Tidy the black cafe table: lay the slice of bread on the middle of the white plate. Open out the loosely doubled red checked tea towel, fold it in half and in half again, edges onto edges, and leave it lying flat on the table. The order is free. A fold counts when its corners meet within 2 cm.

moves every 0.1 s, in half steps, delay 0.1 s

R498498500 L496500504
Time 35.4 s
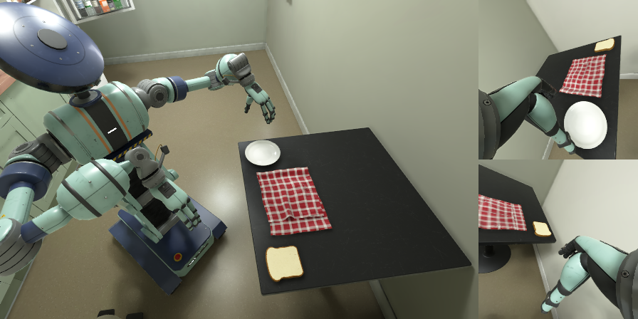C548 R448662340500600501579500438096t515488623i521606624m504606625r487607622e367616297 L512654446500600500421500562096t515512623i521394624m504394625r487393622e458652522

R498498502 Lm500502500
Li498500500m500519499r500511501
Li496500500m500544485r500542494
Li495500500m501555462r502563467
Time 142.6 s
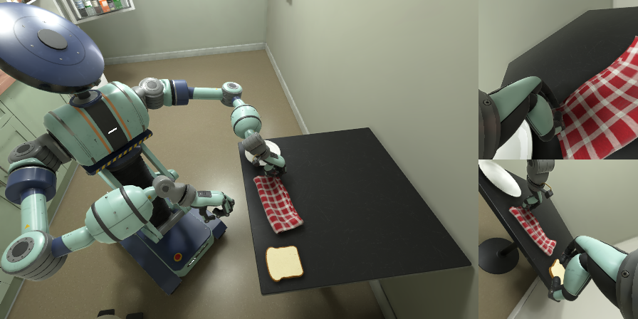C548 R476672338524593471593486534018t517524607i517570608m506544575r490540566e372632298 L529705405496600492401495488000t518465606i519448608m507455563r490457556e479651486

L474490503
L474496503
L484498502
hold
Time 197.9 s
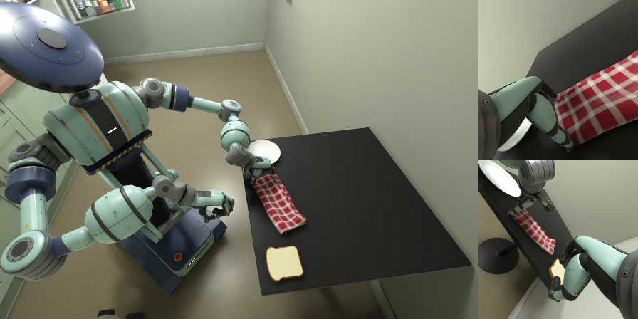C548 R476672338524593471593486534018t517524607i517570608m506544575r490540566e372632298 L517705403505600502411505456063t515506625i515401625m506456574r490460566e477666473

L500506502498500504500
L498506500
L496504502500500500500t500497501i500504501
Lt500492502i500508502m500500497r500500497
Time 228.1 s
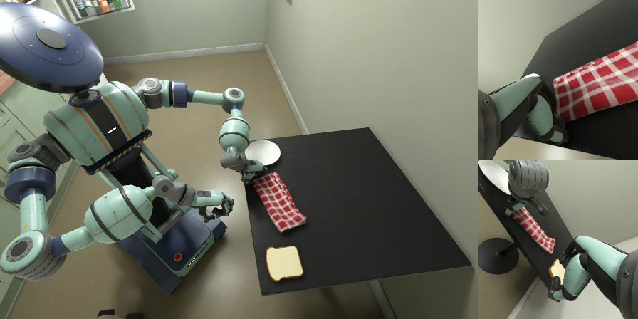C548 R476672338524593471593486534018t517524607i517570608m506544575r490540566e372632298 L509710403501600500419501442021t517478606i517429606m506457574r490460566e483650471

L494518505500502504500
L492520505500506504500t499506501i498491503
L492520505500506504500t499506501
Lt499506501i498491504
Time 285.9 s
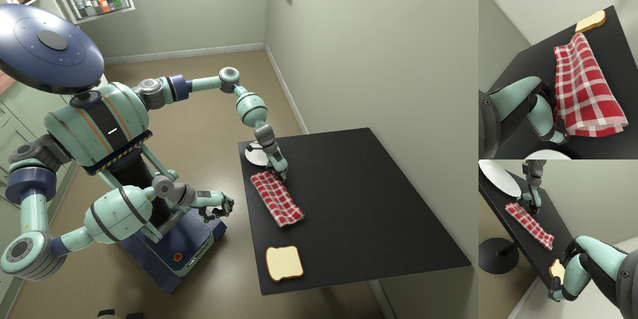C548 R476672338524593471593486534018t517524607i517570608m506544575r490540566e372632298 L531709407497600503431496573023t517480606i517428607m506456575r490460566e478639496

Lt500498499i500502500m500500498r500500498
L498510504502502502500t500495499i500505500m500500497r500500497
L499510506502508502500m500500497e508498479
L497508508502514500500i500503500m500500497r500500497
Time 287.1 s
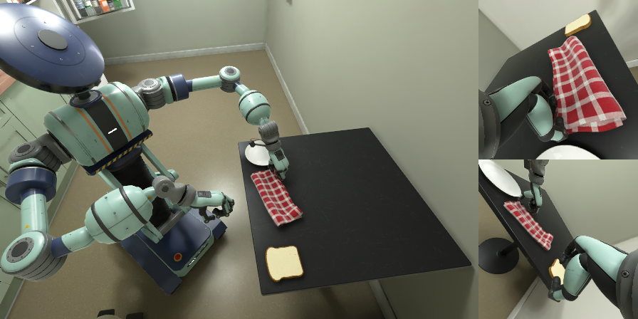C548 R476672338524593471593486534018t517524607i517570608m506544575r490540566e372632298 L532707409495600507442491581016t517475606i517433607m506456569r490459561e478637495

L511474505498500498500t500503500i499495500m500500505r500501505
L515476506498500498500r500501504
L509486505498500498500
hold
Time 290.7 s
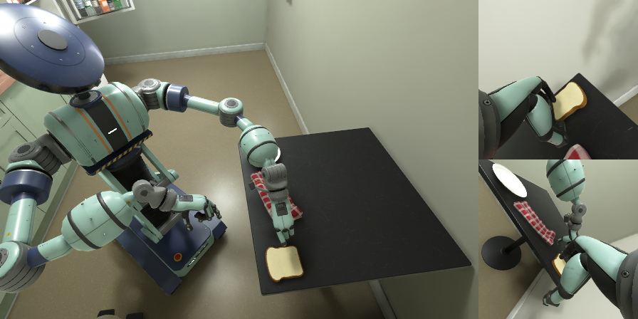C548 R463672335524593471593486534057t515497624i515595626m506544575r490540566e361633293 L529694331519597484491518598027t516482607i516424608m506456574r490460566e481640438

L492542467495500488500
L494532479495500490500
L495516492
hold
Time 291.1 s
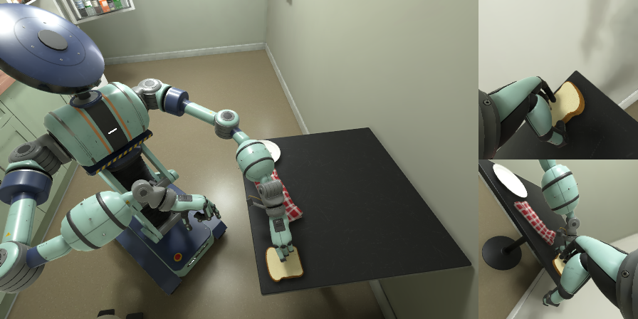C548 R462672335524593471593486534057t515497624i515595626m506544575r490540566e360633293 L529703323526595481494521598027t516482607i516424608m506456574r490460566e477647428

hold
L493492507500500498500
L492494505
L492498503500500496500
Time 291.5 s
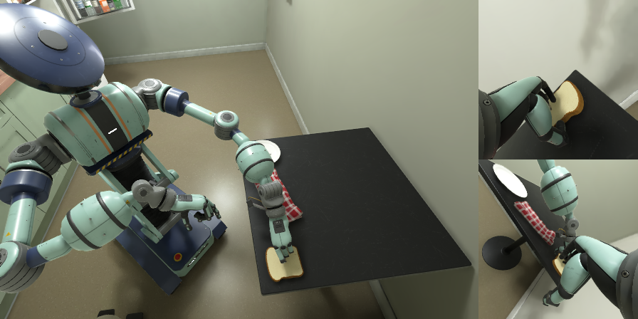C548 R462672335524593471593486534057t515497624i515595626m506544575r490540566e360633293 L530703323526595481494521598027t516482607i516424608m506456574r490460566e476648427

L492502503499498494500
L494502503499498494500
L494502503499500494500
L492504503501500494500
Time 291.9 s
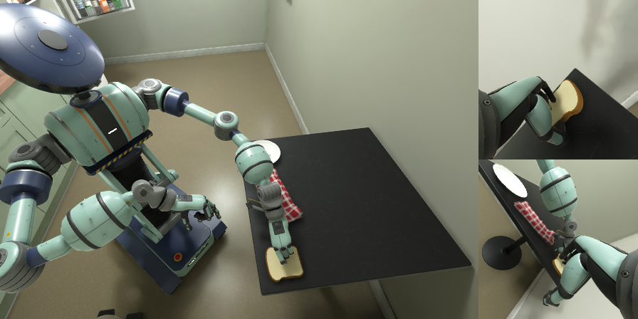C548 R462672335524593471593486534057t515497624i515595626m506544575r490540566e360633293 L530705322530594481494522597027t516482607i516424608m506456574r490460566e476648427

L492504503501498494500
L490502503
L490502505
L491504507
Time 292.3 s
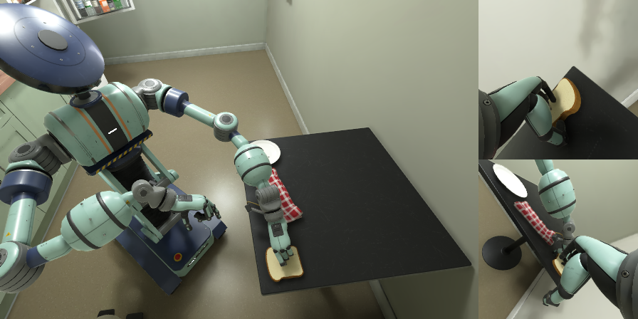C548 R462672335524593471593486534057t515497624i515595626m506544575r490540566e360633293 L530707322532593482494521598027t516482607i516424608m506456574r490460566e476649426

L491494507
hold
hold
hold
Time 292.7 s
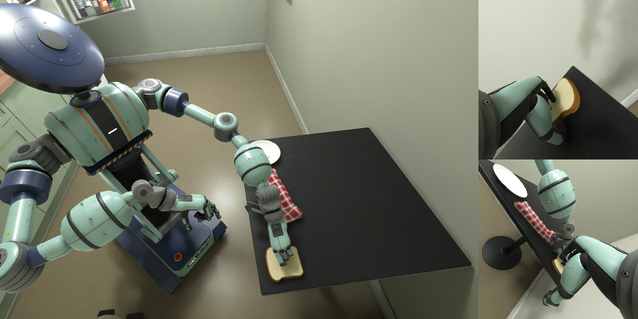C548 R463672335524593471593486534057t515497624i515595626m506544575r490540566e360633293 L530707322532593482494521598027t516482607i516424608m506456574r490460566e475649426

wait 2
Li500501500
Lt501496500i501504500
Lt501495500i501505500
Li501505500
Li500505500
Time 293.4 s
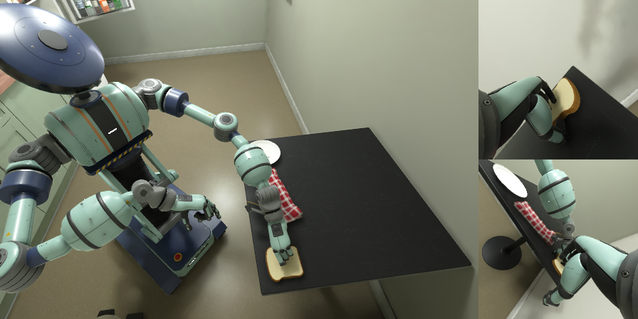C548 R462672335524593471593486534057t515497624i515595626m506544575r490540566e360633293 L530707322532593482495521598022t517479607i517428608m506456574r490460566e475649426

Li500505500
Lt500499500i500505500
Lt501497500i501505500
Lt501496500i501505500
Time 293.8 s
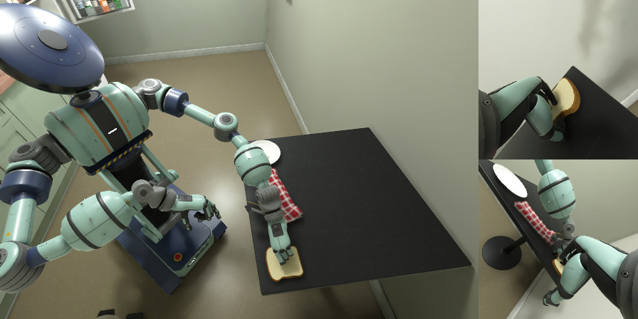C548 R462672335524593471593486534057t515497624i515595626m506544575r490540566e360633293 L530707322532593482495521598017t517477607i517433608m506456574r490460566e475649426

Lt501496500i501505500
Lt500496500i500506500
Lt500496500i500506500
Lt500496499i501506499
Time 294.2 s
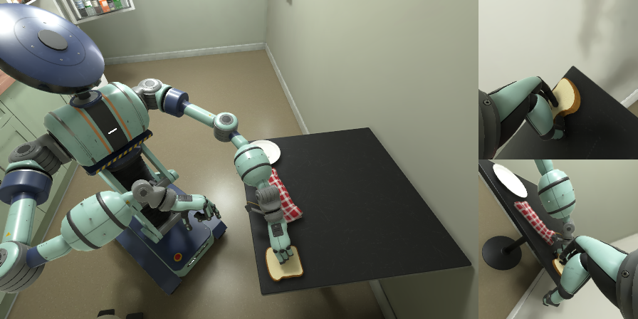C548 R462672335524593471593486534057t515497624i515595626m506544575r490540566e360633293 L530707322532593482495521598011t517473607i518438609m506456574r490460566e475649426

Lt500496499i501506499
Lt500496500i501506499
Lt500496500i500506499
Lt500496500i500506499
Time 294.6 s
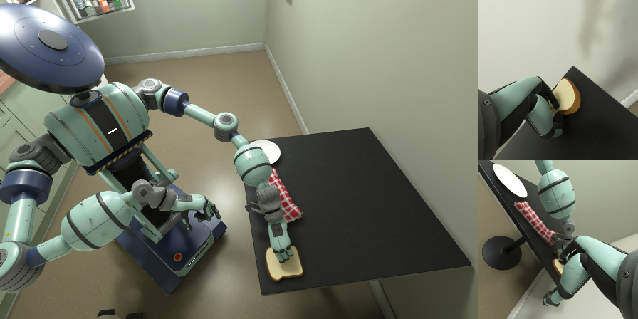C548 R462672335524593471593486534057t515497624i515595626m506544575r490540566e360633293 L530707322532593482495521598004t517469607i519444609m506456574r490460566e475649426

Lt500495499i501506499
Lt500495500
Li501505498
Lt500495499i500501499
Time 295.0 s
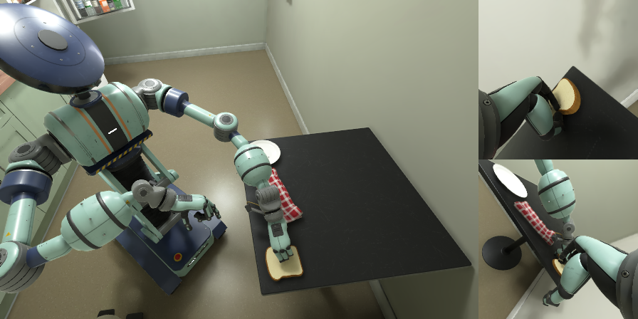C548 R462672335524593471593486534057t515497624i515595626m506544575r490540566e360633293 L530707322532593482494521598000t517465607i519447609m506457574r490460566e475649426

hold
Lt501499499i500502499
Lt501498498i501504498m500500499r500500499
Lm500500497r500500497
hold
Lm500500497r500500497
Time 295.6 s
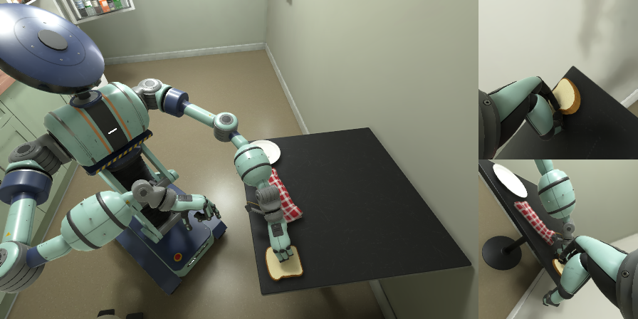C548 R462672335524593471593486534057t515497624i515595626m506544575r490540566e360633293 L530707322532593482495521598000t517464606i519448609m506456573r490460565e475649426

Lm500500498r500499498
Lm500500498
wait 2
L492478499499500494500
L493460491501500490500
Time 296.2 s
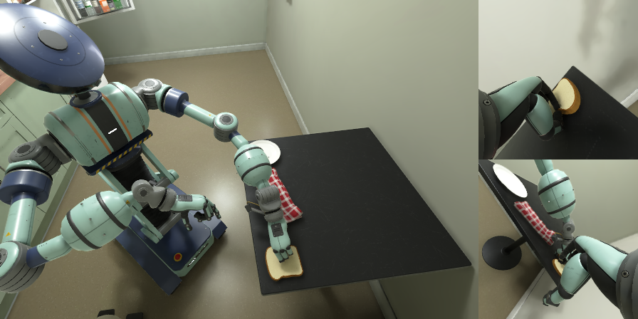C548 R462672335524593471593486534057t515497624i515595626m506544575r490540566e360633293 L530707322532593482494521598000t517464606i519448609m506456569r490459562e475649426

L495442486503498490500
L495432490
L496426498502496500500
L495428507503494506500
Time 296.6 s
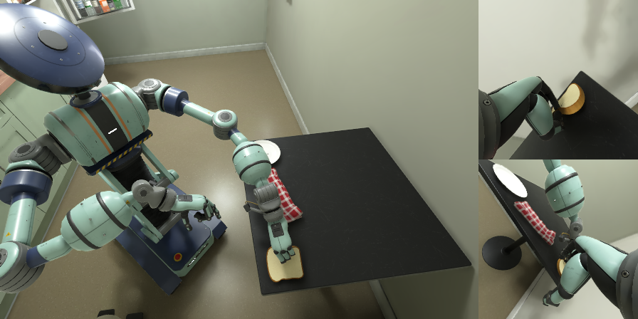C548 R462672335524593471593486534057t515497624i515595626m506544575r490540566e360633293 L531697319538591483495520598000t517464606i519448608m506456569r490459562e476643424

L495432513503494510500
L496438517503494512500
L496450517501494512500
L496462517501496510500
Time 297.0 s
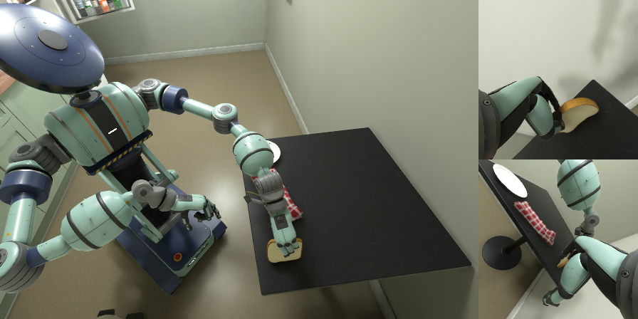C548 R462672335524593471593486534057t515497624i515595626m506544575r490540566e360633293 L531683320532594486490518598000t517464606i519448608m506456569r490459562e476636424

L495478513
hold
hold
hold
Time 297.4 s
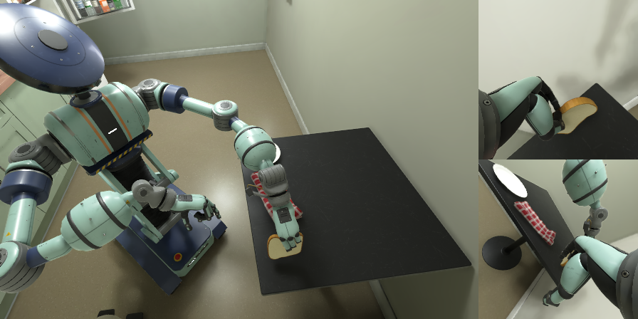C548 R462672335524593471593486534057t515497624i515595626m506544575r490540566e360633293 L531678321528595487487517598000t517464606i519448608m506456569r490459562e477634425

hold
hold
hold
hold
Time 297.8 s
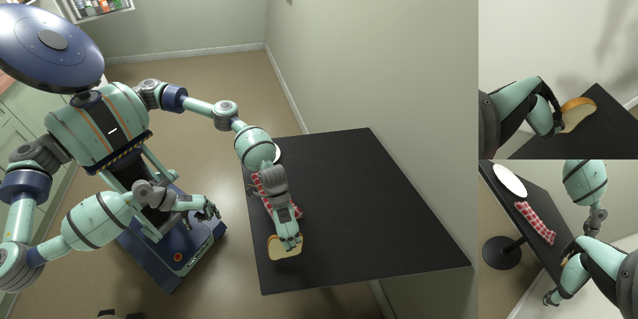C548 R462672335524593471593486534057t515497624i515595626m506544575r490540566e360633293 L531679321528595487487517598000t517464606i519448608m506456569r490459562e477634425

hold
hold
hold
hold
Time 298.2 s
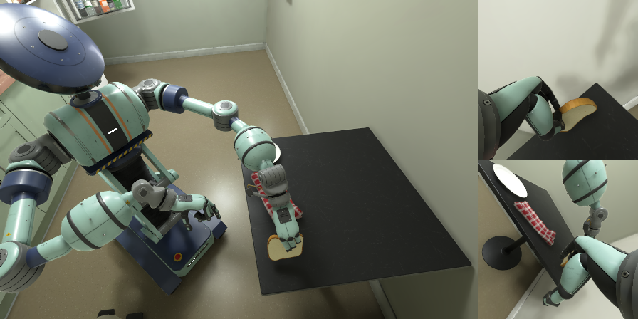C548 R462672335524593471593486534057t515497624i515595626m506544575r490540566e360633293 L531679321528595487487517598000t517464606i519448608m506456569r490459562e477634425

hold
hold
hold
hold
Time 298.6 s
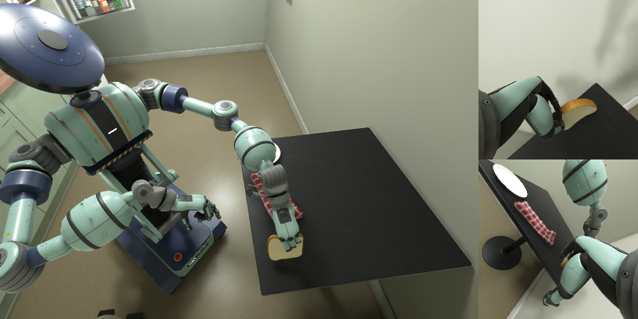C548 R462672335524593471593486534057t515497624i515595626m506544575r490540566e360633293 L531679321528595487487517598000t517464606i519448608m506456569r490459562e477634425

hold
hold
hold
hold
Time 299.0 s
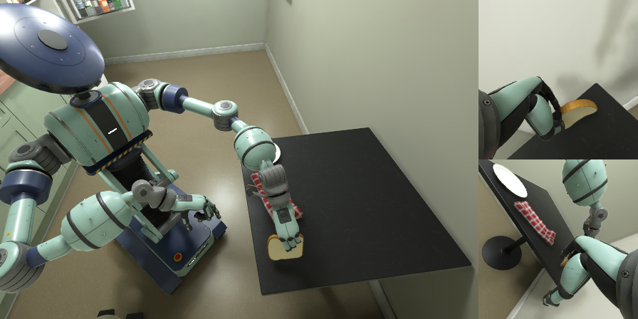C548 R462672335524593471593486534057t515497624i515595626m506544575r490540566e360633293 L531679321528595487487517598000t517464606i519448608m506456569r490459562e477634425

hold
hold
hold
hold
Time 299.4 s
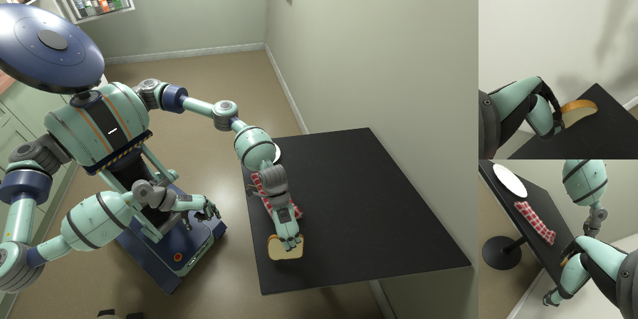C548 R462672335524593471593486534057t515497624i515595626m506544575r490540566e360633293 L531679321528595487487517598000t517464606i519448608m506456569r490459562e477634425

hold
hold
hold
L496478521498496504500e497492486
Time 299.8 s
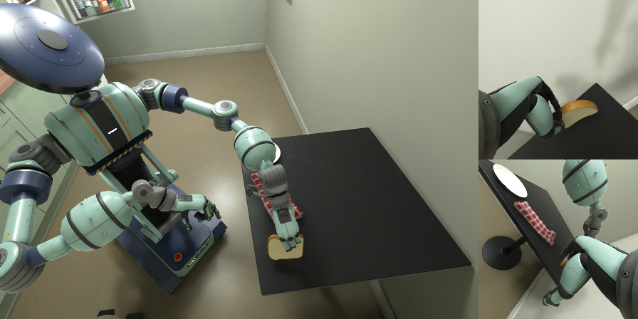C548 R462672335524593471593486534057t515497624i515595626m506544575r490540566e360633293 L531679321528595487487517598000t517464606i519448608m506456569r490459562e477634425

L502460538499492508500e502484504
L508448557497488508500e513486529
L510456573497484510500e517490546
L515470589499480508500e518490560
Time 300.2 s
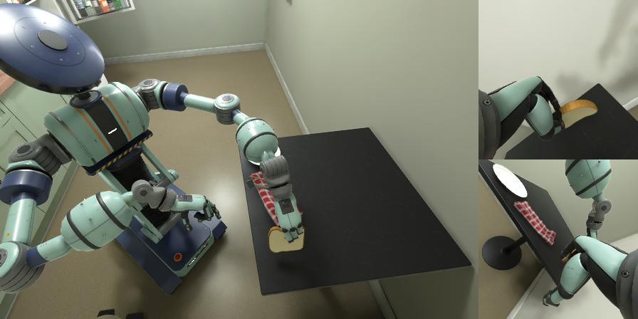C548 R462672335524593471593486534057t515497624i515595626m506544575r490540566e360633293 L532673328524596487481517597000t517464606i519448608m506456569r490459562e480630432

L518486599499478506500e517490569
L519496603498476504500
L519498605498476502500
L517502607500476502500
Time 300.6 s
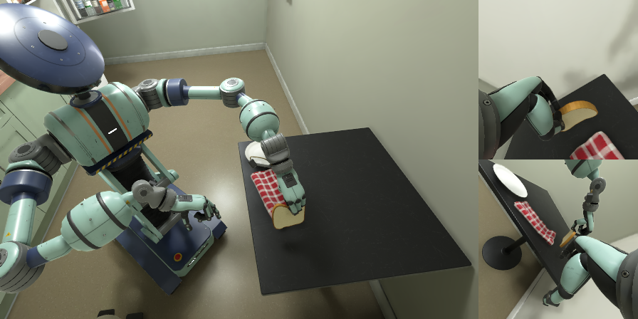C548 R463672335524593471593486534057t515497624i515595626m506544575r490540566e360633293 L537669347521597489465518592000t517464606i519448608m506456569r490459562e484625452

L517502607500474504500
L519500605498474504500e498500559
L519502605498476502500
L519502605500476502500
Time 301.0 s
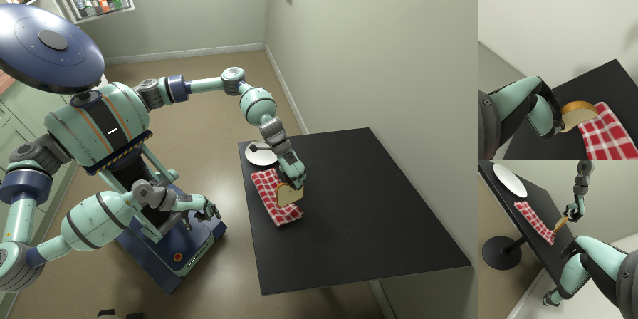C548 R463672335524593471593486534057t515497624i515595626m506544575r490540566e360633293 L541670370520598491448518584000t517464606i519448608m506456569r490459562e484625472

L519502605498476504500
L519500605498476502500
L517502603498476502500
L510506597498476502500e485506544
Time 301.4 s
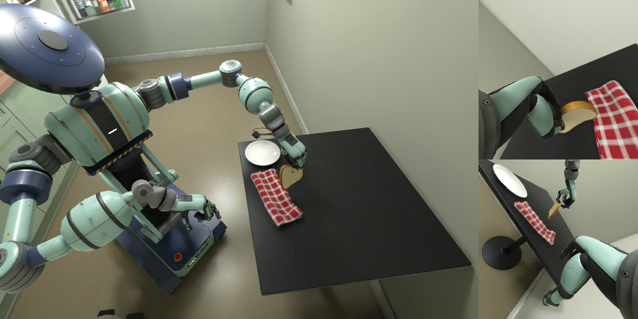C548 R463672335524593471593486534057t515497624i515595626m506544575r490540566e360633293 L545671393520598494434518573000t517464606i519448608m506456569r490459562e481626489

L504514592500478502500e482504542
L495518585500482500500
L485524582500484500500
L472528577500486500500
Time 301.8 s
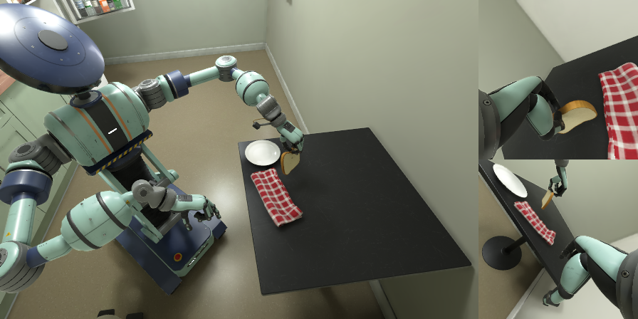C548 R462672335524593471593486534057t515497624i515595626m506544575r490540566e360633293 L547674413520598496423518561000t517464606i519448608m506456569r490459562e475628503

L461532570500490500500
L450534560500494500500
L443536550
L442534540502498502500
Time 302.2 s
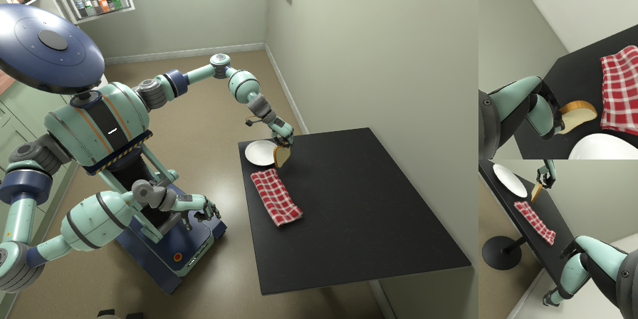C548 R462672335524593471593486534057t515497624i515595626m506544575r490540566e360633293 L539681428520598497418519554000t517464606i519448608m506456569r490459562e467631516

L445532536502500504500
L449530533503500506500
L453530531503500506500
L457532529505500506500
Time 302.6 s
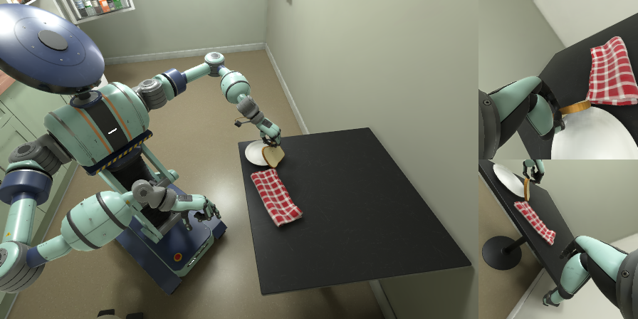C548 R463672335524593471593486534057t515497624i515595626m506544575r490540566e360633293 L527689435518598498417516554000t517464606i519448608m506456569r490459562e459633524

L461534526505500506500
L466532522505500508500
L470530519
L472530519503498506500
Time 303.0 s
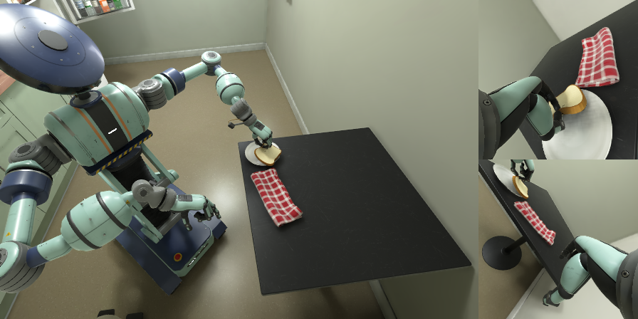C548 R462672335524593471593486534057t515497624i515595626m506544575r490540566e360633293 L519696441514599502417511555000t517464606i519448608m506456569r490459562e455634528

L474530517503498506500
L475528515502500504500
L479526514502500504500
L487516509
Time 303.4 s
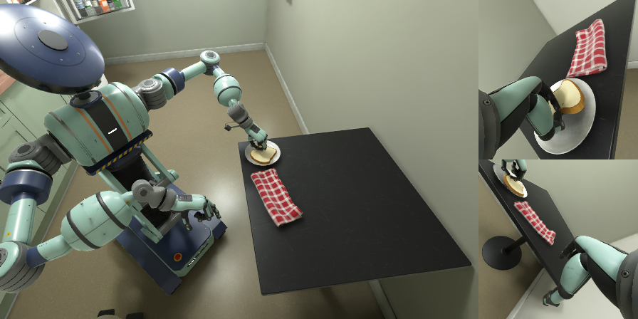C548 R462672335524593471593486534057t515497624i515595626m506544575r490540566e360633293 L513703444510599504416507554000t517464606i519448608m506456569r490459562e453634530

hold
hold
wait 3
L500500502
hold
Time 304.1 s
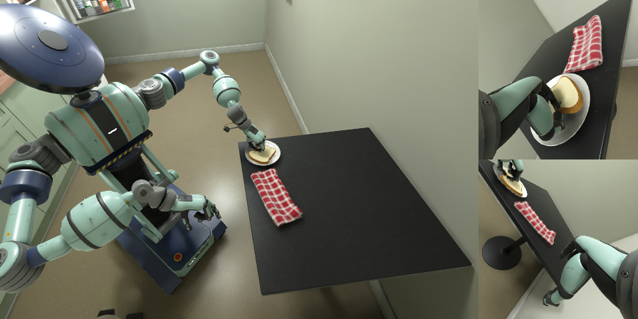C548 R462672335524593471593486534057t515497624i515595626m506544575r490540566e360633293 L512705445509599504416505554000t517464606i519448608m506456569r490459562e452634530

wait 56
Lt500499500i500500499m500500501
Lt500504501i499493499m500500502r500500502
Lt500509502i498486500r500501504
Lt500509500i498486500m500500502r500501504
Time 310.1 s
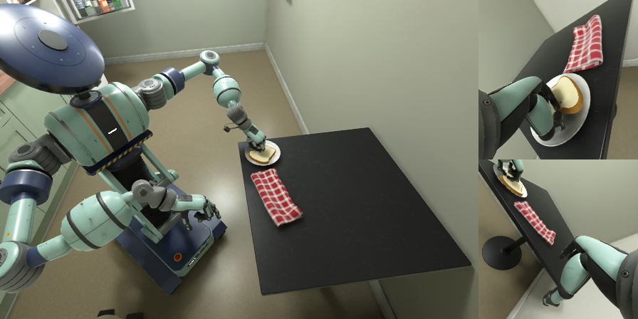C548 R462672335524593471593486534057t515497624i515595626m506544575r490540566e360633293 L512706445509599504416505554000t517465607i519447608m506456570r490459562e452634530

Lm500500502
Lm500500503
hold
hold
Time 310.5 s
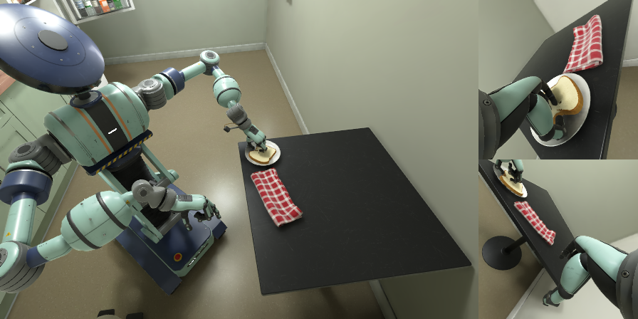C548 R462672335524593471593486534057t515497624i515595626m506544575r490540566e360633293 L512706445509599504416505554014t517473607i517433608m506456574r490460566e452634530

hold
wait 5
L496484504500502500500
L495464509500504500500t500501500
L495440509502508502500t499504500i499496500
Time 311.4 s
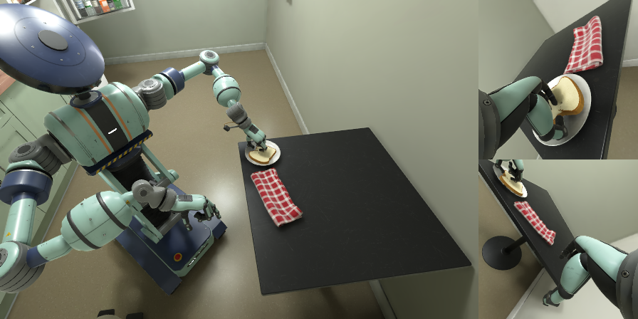C548 R463672335524593471593486534057t515497624i515595626m506544575r490540566e360633293 L512704446509599504416505555014t517473607i517432608m506456574r490460566e452634530

L499422506504514504500t499508501i499493500
L502422502504516504500t498509501i499490500
L506430499502516504500t499509503i499491503
L506442497502514504500t499506502
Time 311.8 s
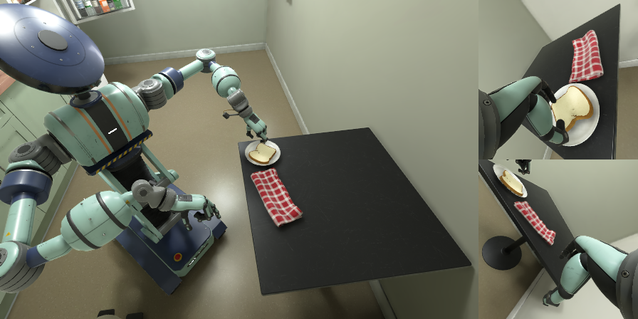C548 R462672335524593471593486534057t515497624i515595626m506544575r490540566e360633293 L512688446507600506422502563027t516482608i516424608m506456574r490460566e449633533

L504454498502510502500i499497502
L502470500502506502500
hold
hold
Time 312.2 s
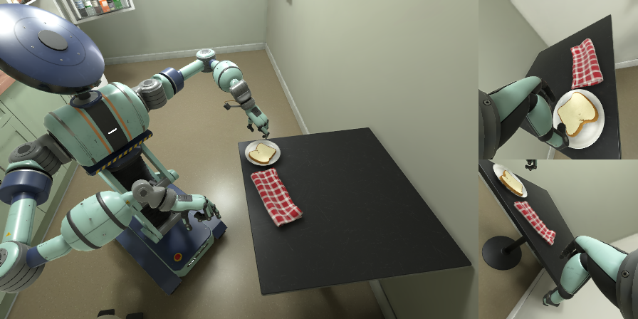C548 R462672335524593471593486534057t515497624i515595626m506544575r490540566e360633293 L513680446506600506427500568033t515486609i515420611m506456574r490460566e449632532

hold
hold
hold
hold
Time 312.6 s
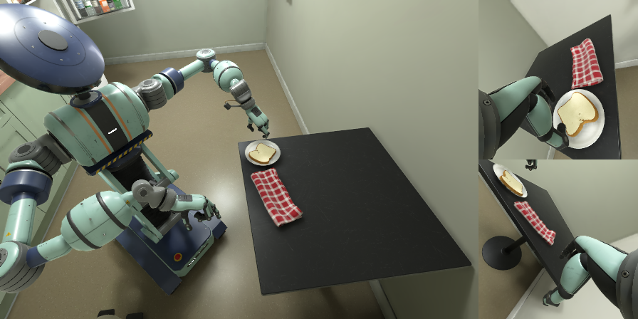C548 R462672335524593471593486534057t515497624i515595626m506544575r490540566e360633293 L513680446506600506427500568033t515486609i515420611m506456574r490460566e450632532

hold
hold
hold
hold
